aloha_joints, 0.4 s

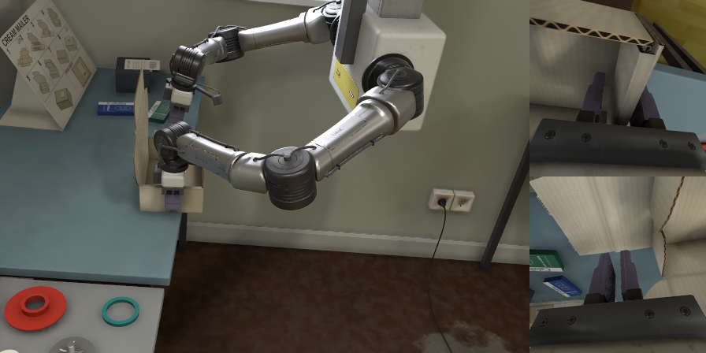R joints 65 25 -68 101 58 -102 73, 536 -83 103, 18 -3 -98, 11 99 -1, 11. L joints 75 39 -89 91 78 -82 46, 560 209 36, 0 0 -100, 11 99 0, 32. Torso joints 264. Base. Camera 642 1431 965, -20 -80 -57, -98 18 10
[1.306, 0.681, -1.551, 1.589, 1.359, -1.428, 0.809, 0.34, 1.129, 0.430, -1.182, 1.762, 1.017, -1.779, 1.274, 0.12, 0.264, 0.000, 0.000, 0.000]

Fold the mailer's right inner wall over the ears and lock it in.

[1.299, 0.682, -1.553, 1.590, 1.352, -1.420, 0.810, 0.28, 1.049, 0.617, -1.140, 1.772, 1.131, -1.733, 1.129, 0.03, 0.265, 0.000, 0.000, 0.000]
